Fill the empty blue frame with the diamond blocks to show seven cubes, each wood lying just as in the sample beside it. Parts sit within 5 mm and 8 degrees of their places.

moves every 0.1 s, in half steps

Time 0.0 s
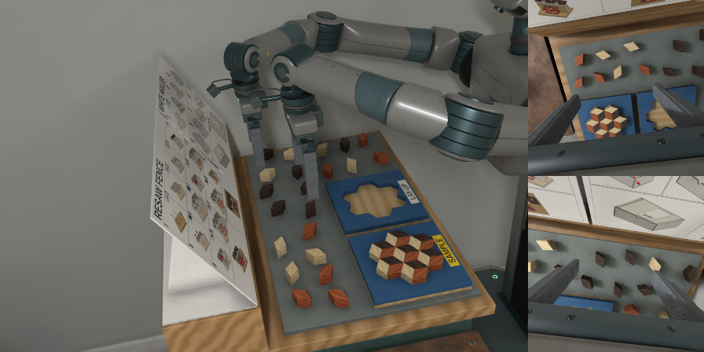C534 R472694564500600500486500599128e527640629 L502676501500600500486500599128e570622451

R502498502 L502498502
R502496502 L502496502
R502490502e498496492 L502488502e495494505
R502480502e499486494 L502480502e495484505
R502466502e499472494 L503466504e495472505
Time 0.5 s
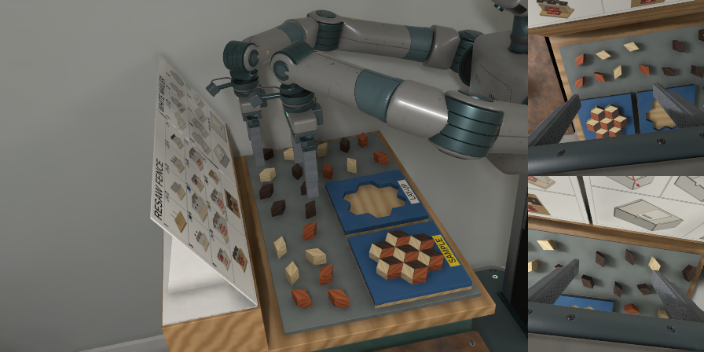C534 R471692564500600500486500599128e527638628 L502674500500600501486499599128e570621451

R503456504e499462494 L503456504e494462503
R505446503e498452492 L503446504e493452505
R503436504e500446492 L502436502e495446505
R502430502e500442490 L502430502e495442507
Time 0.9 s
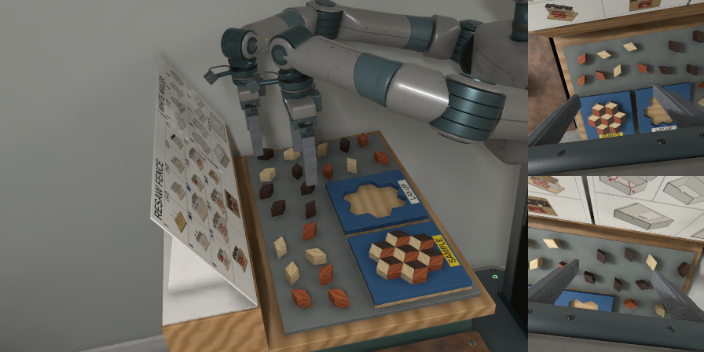C534 R472684565500600500487500599128e527631629 L502665501500600501486499599128e570614451

R502430502e500442490 L502430502e495442507
R504434501e500444490 L502434502e495444505
R504438501e498446492 L502438502e495446505
R502440502e498446492 L502440502e495446505
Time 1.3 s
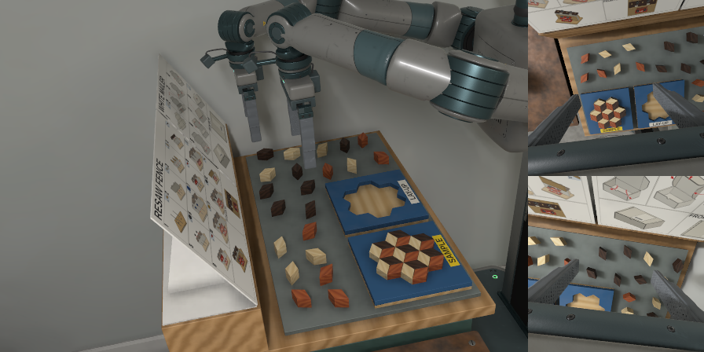C534 R472673564500600500487500599128e527621628 L502655501500600501486499599128e570604451

R502440502e498446492 L502440502e495446505
R502442502e498448492 L504442501e495446505
R502440502e498448492 L504440501e495446505
R502442502e498448492 L504442501e495446505
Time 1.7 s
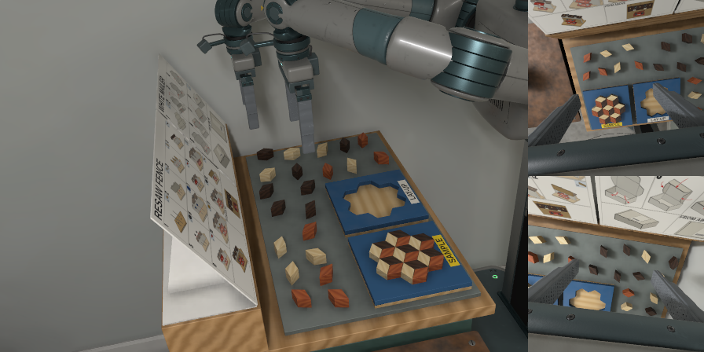C534 R472664564500600500487500599128e527612628 L502646500500600501486499599128e570595451

R502440502e498446492 L503440504e493446505
R504440501e498444492 L503440504e493446505
R504438501e498444492 L503438504e493444505
R505436503e498444492 L502436502e493444505
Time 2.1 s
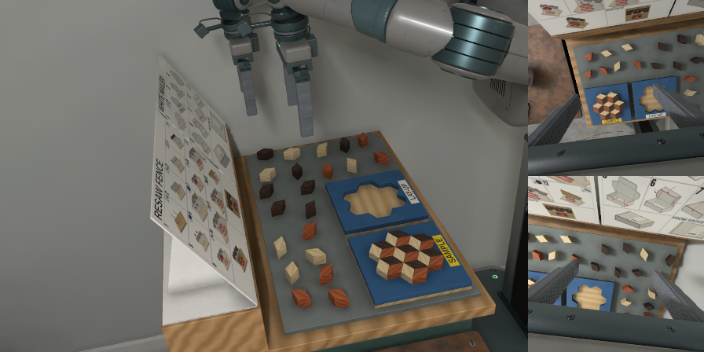C534 R472655564500600500486500599128e527602628 L502636501500600501486499599128e570585451

R503440504e498446492 L502440502e495444505
R503440504e498446492 L502440502e495446505
R502442502e498448492 L502442502e495446505
R502442502e498448492 L502442502e493446505
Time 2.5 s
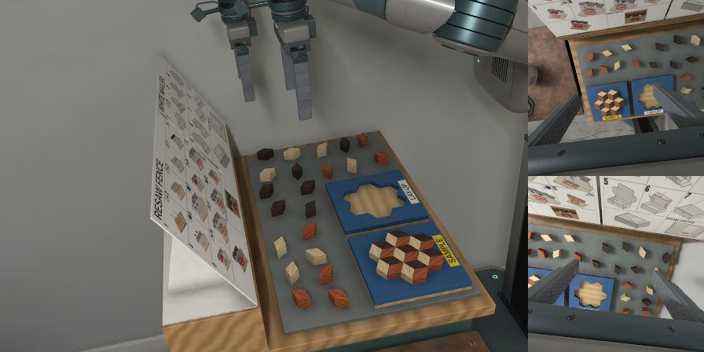C534 R472645564500600500486500599128e527593628 L502627501500600501486499599128e570576451

R502440502e498446492 L502440502e493446505
R502438502e498444490 L502438502e493444505
R503436504e498442492 L503436504e493444505
R505436503e498442492 L505436503e495442505
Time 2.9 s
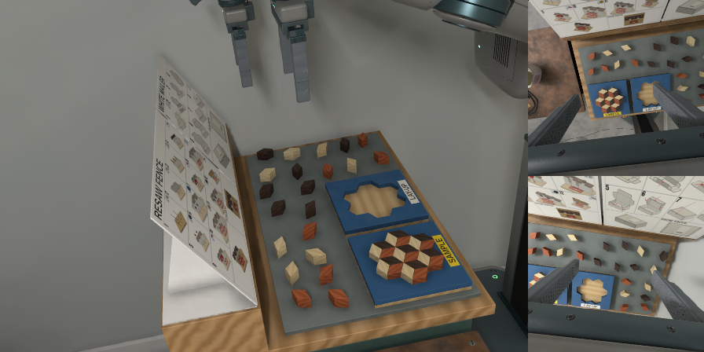C534 R471636564500600500486500599128e527584628 L502618500500600501486499599128e570567451

R505438503e498444492 L505438503e495444505
R504442501e498448492 L504442501e495446505
R502450502e496452493 L502450502e493450504
R502460502e496460493 L502460502e493458504
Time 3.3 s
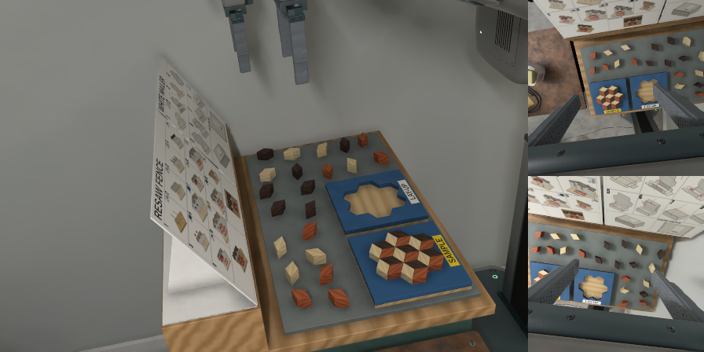C534 R472627564500600500486500599128e527574629 L502609500500600501486499599128e570557451

R502474502e496474493 L502472502e493472504
hold
hold
hold
hold
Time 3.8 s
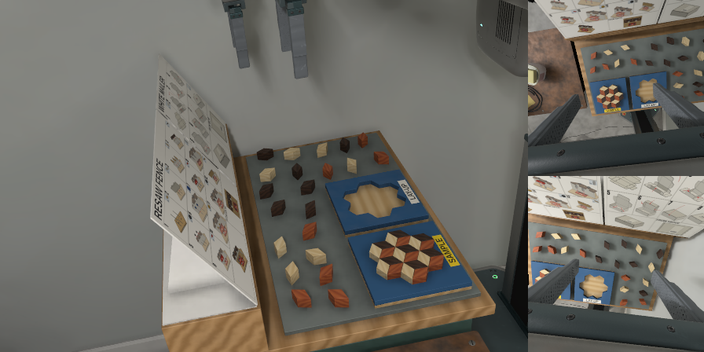C534 R471625564500600500487500599128e527571629 L502607500500600501486499599128e570553451

B500503501
R505496503 B502510504
B503520508
B505530513
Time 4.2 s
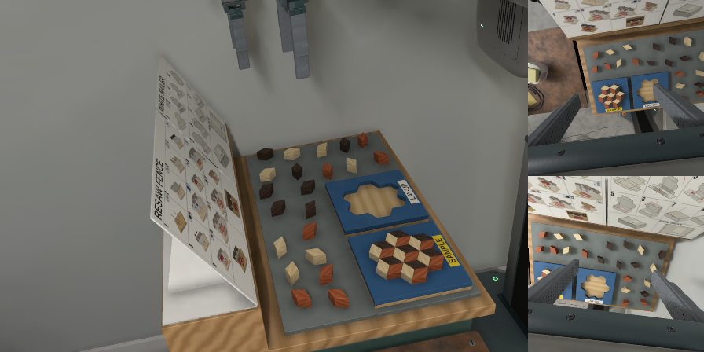C534 R472625560500600499485501599128e526571624 L503606497500600500485500599128e571553446

B506540517
B508548520
B508555523
R504496499 B509560525
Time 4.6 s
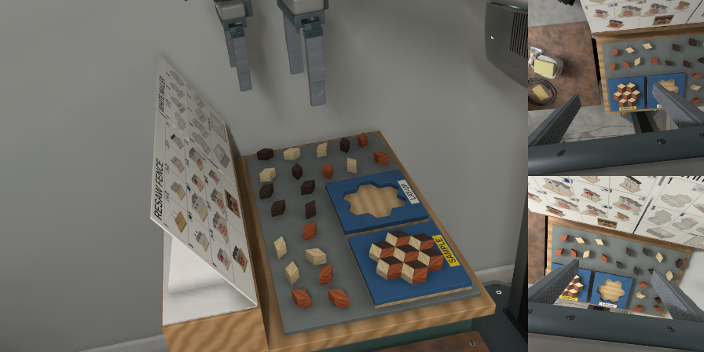C534 R472625528500600500480500598128e523571596 L507607467500600501479500598128e578553421

B509564527
B509565527
B509566528
B509565528
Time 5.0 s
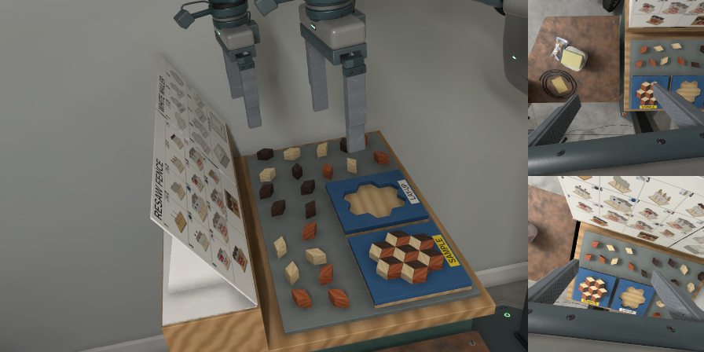C534 R477625487500600500472500596128e522570559 L516607428500600501472500596128e591553388

B509563527
B509558525
B508552522
B507545519
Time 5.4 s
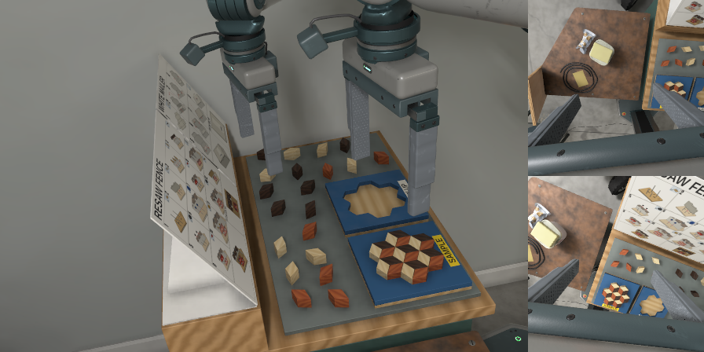C534 R484625447500600501465499594128e523570524 L527607392500600501464499593128e605553359

B506536515
B504527511
B503517507
hold
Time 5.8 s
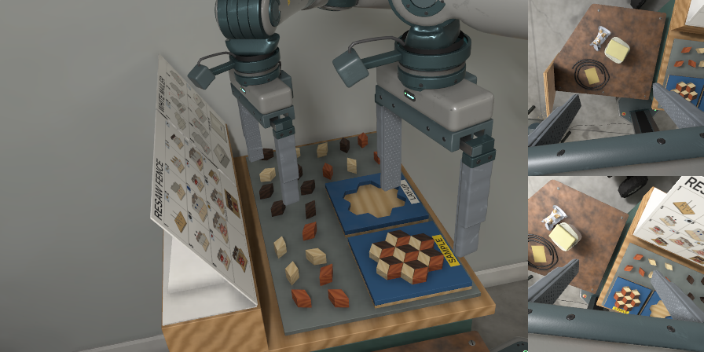C534 R488625430500600501462500592128e525570507 L534607375500600501461499592128e612553345

hold
hold
hold
hold
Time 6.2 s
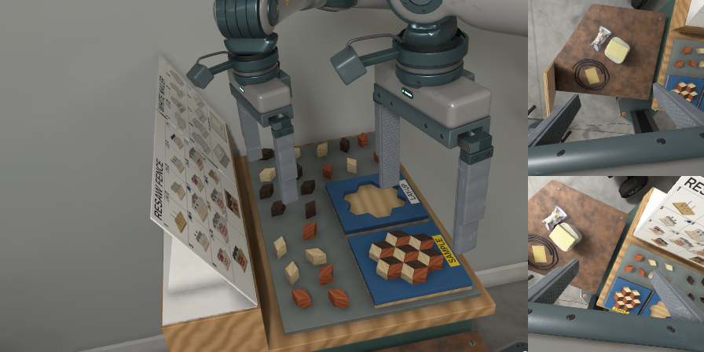C534 R487625431500600500462500592128e525570507 L533606377500600500461500592128e612553345

hold
hold
L502498502
hold
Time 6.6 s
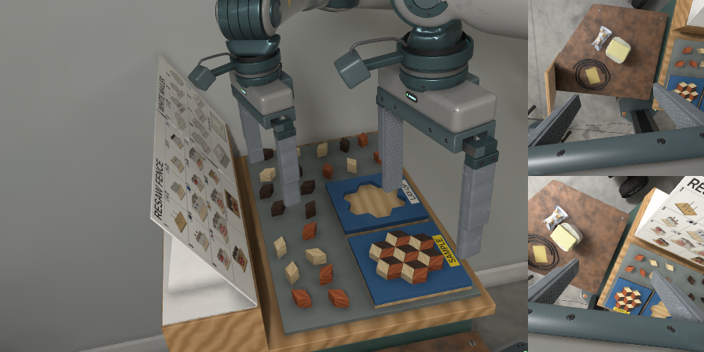C534 R488625429500600500462500592128e525570506 L534607375500600501461499592128e612553345

hold
hold
hold
hold
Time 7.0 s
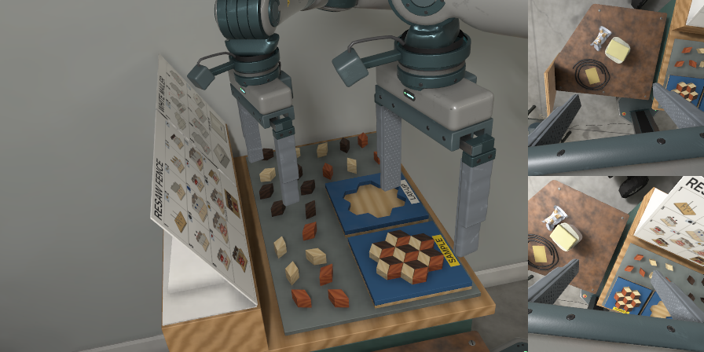C534 R488625430500600500462500592128e525570506 L533606376500600501461500592128e612553345

hold
R507520515500500500460
R512544530500500500460
R518576549500500500460
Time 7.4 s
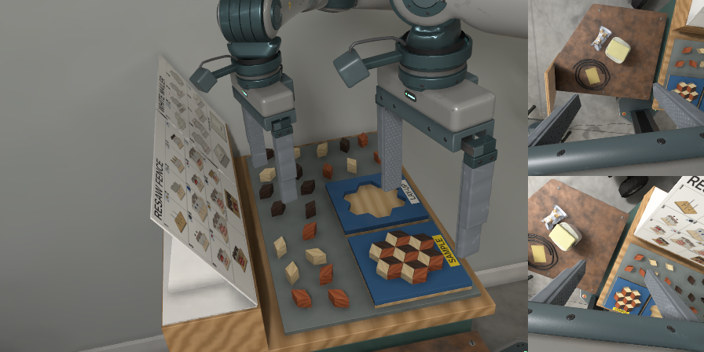C534 R488627431500600500462500592090e524572509 L533607376500600501461499592128e612553345

R523600563500500500460
R524614571500502500460
R527622574500502500488
R528622572
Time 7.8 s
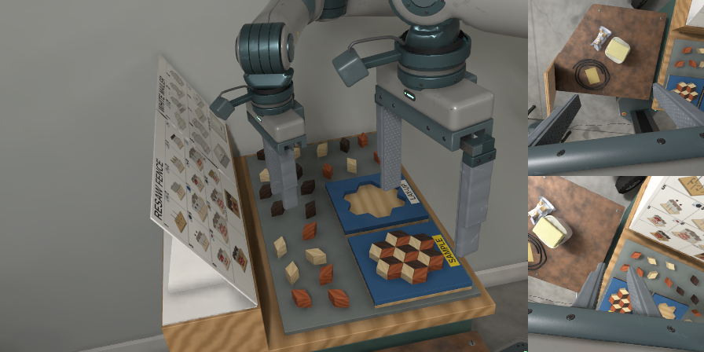C534 R491644441499600501462499593039e519580522 L533606376500600501461499592128e612553345

R530622572
R530622572e490566573
R529622574e494564573
R529622574500502498500e497564570
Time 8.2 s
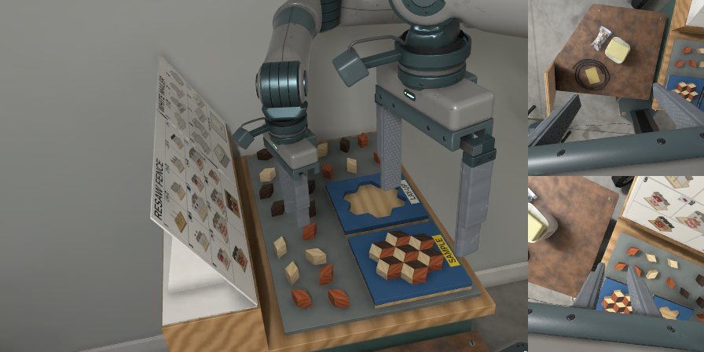C534 R496664452499600500463499593039e518590535 L533606376500600501461499592128e612553345

R529624574e501566565
R528624572e502564561
R528622572
R528620572
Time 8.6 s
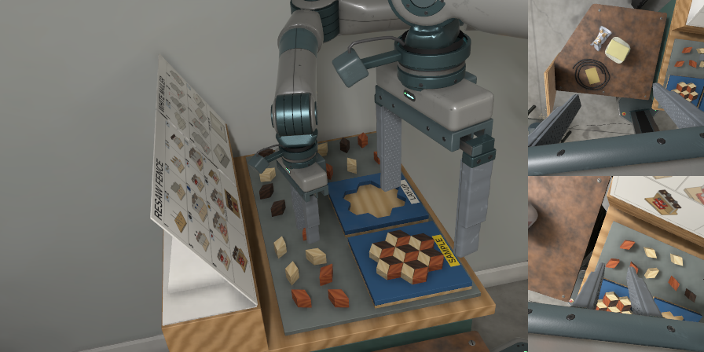C534 R500684464500600500463500593039e518600545 L533607376500600501461500592128e612553345

R529622574500502500500
R528622572
R528622572
R528622572
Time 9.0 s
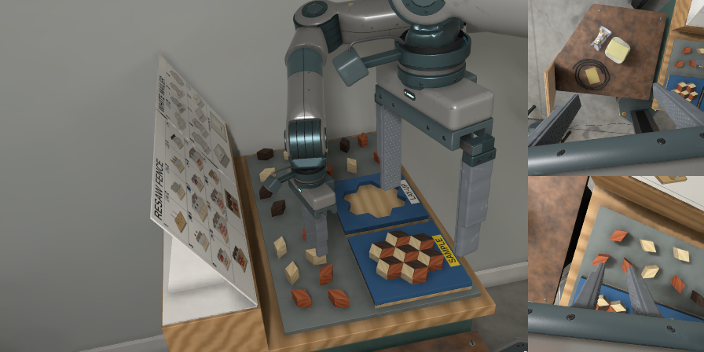C534 R504704475500600500464500593039e520610555 L533606376500600501461499592128e612553345

R528620570
R524602560
R519578547e513536524
R512546528
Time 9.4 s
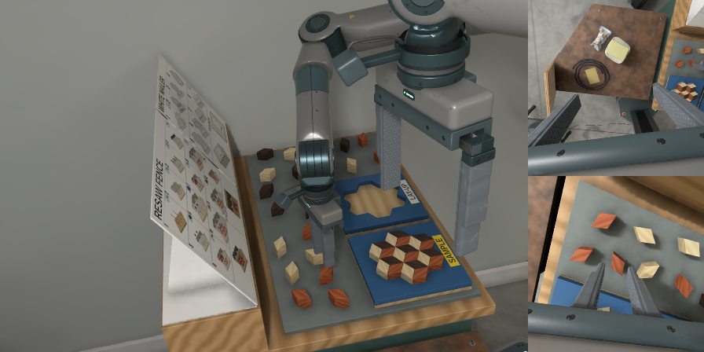C534 R507721485500600500464500593039e523619562 L533606376500600501461500592128e612553345

hold
hold
hold
hold
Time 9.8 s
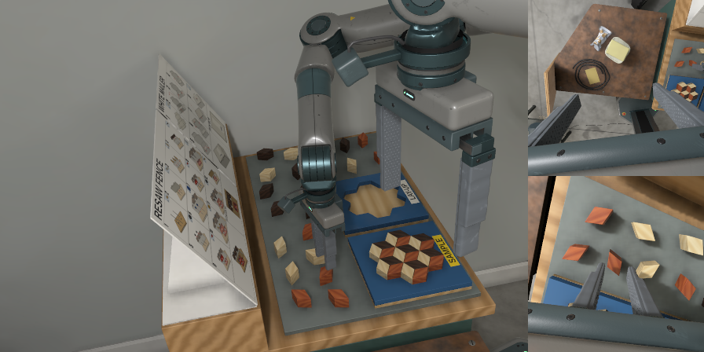C534 R508724487500600500464500593039e523620562 L533607376500600501461500592128e612553345

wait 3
R504496501
hold
R504496501
hold
hold
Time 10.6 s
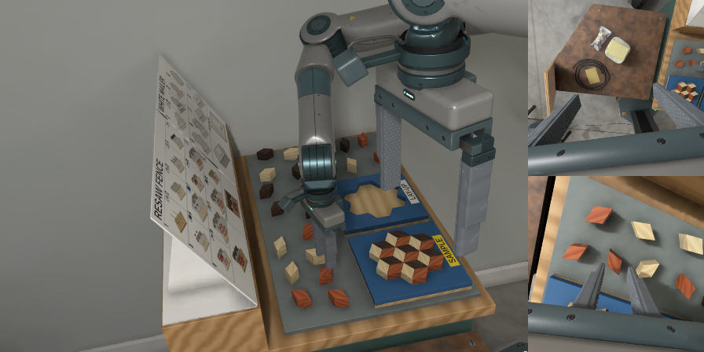C534 R508724487500600500464500593039e523620563 L533606376500600501461500592128e612553345

R499514494500504500500
R496528491
R498542490500504500500
R499544494
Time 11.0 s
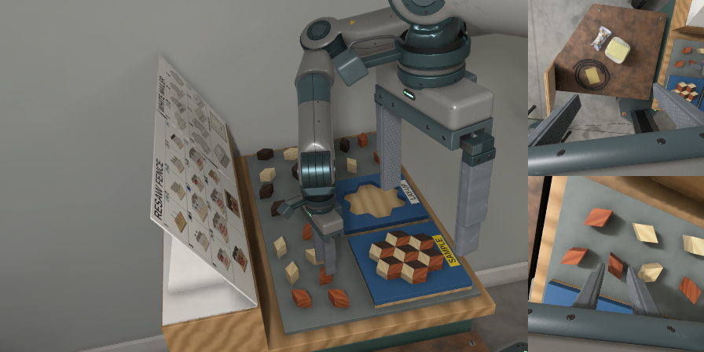C534 R507728486500600500466500594039e523622561 L533606376500600501461500592128e612553345

R502534498
R502520500
hold
hold
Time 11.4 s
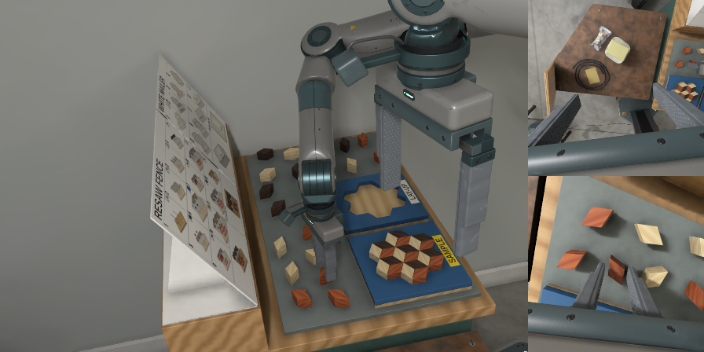C534 R507732486500600500466500594039e523625559 L533606376500600501461500592128e612553345

hold
R502498500498500500475
hold
hold
hold
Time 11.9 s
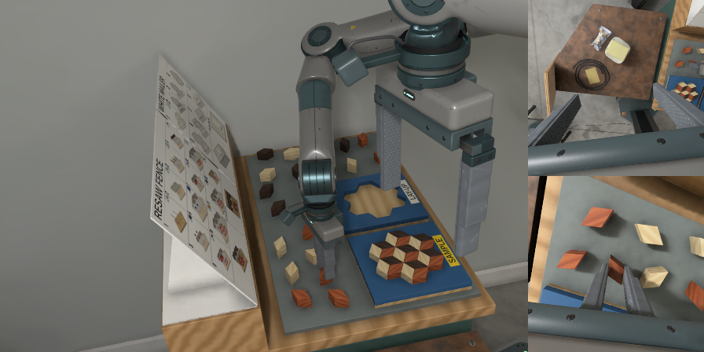C534 R507732485500600500466501594026e524625560 L533606376500600501461500592128e612553345

R502496502
R502478502500502500500
R505456505
R517438515500506500500
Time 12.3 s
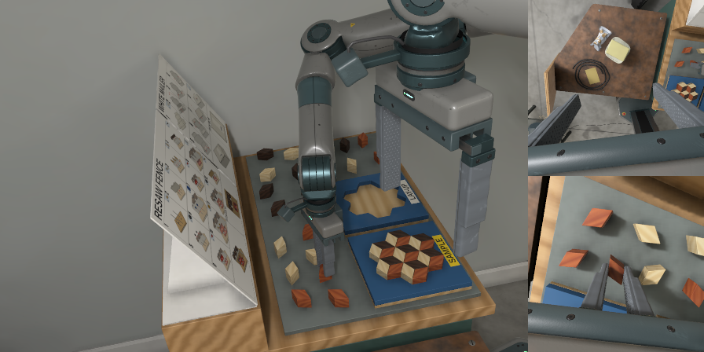C534 R507729486500600499467501594026e524624561 L533607376500600501461500592128e612553345

R533434532502508500500
R556440558500510500500
R577452581500508500500
R593470598500510500500e538480599
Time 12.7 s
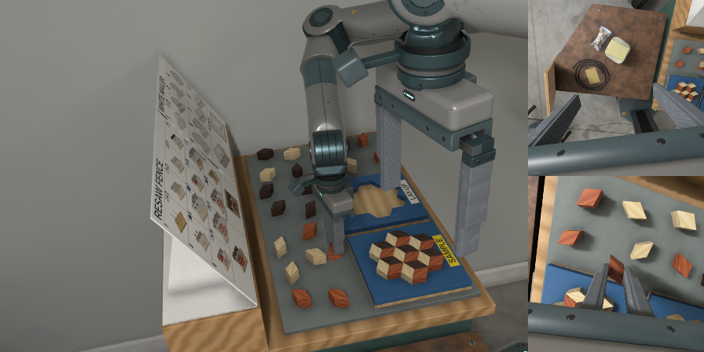C534 R516720495499600499471500596026e526619571 L533607376500600501461499592128e612553345

R598484603502510500500e544488601
R600494605502510498500e548488599
R602498604502510498500
R602498604500510498500
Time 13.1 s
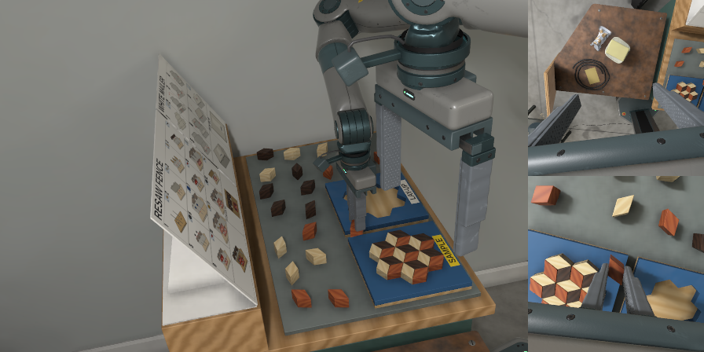C534 R531719512500600500477500597026e534617587 L533606376500600501461500592128e612553345

R602498604500510498500
R602498606500508500500
R602500606502508500500
R602500604502510500500
